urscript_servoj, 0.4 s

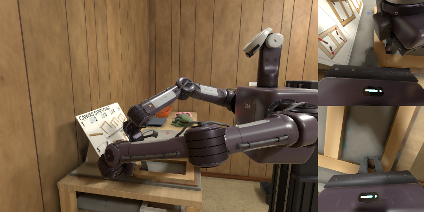R joints 107 -6 -134 54 -74 51 134, 547 -47 28, -26 -5 -96, -19 98 0, 18. L joints 86 18 -107 51 -32 57 -131, 620 -23 33, -15 -83 -53, -98 18 -1, 0. Torso joints 671. Base. Camera 470 706 444, 2 -99 -17, -100 -2 0
servoj([1.8684, -0.1126, -2.3389, 0.9399, -1.2954, 0.8910, 2.3310]) # right
rq_move(213) # right
servoj([1.4983, 0.3197, -1.8715, 0.8980, -0.5651, 0.9909, -2.2931]) # left
rq_move(255) # left
set_torso([0.671])
set_base([0.000, 0.000, 0.0000])

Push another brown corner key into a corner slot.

servoj([1.8694, -0.1109, -2.3356, 0.9392, -1.2912, 0.8851, 2.3330]) # right
rq_move(178) # right
servoj([1.5002, 0.3191, -1.8758, 0.8996, -0.5697, 1.0007, -2.2940]) # left
set_base([0.000, 0.000, -0.0003])
